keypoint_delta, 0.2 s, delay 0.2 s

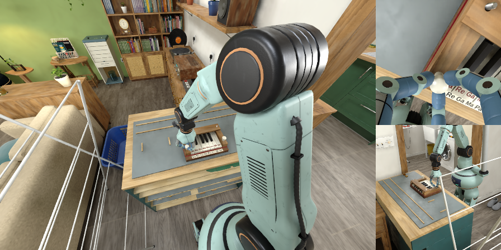R -8 599 370, 0 100 1, 97 0 26, 15, tips 0 -14 145, 13 8 145, -15 9 145. Base. Head -14 49. Camera 687, 0 75 66, 100 0 0

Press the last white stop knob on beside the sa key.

R500520501485500493519499503t500531477i462477463m539477464 B500500500
